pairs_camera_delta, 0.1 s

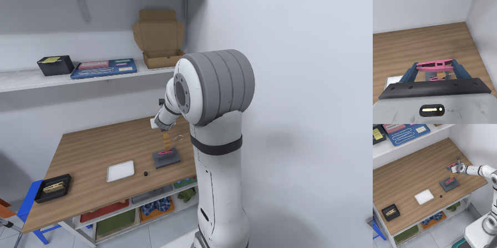R -133 -1 787, -23 9 97, 95 -19 24, 84. Base. Camera 768, 0 -79 -61

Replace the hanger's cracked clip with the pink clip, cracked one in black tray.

position x=-1 y=+4 z=+3 rotation rx=+0.1 ry=+0.0 rz=+0.1 grip=-10
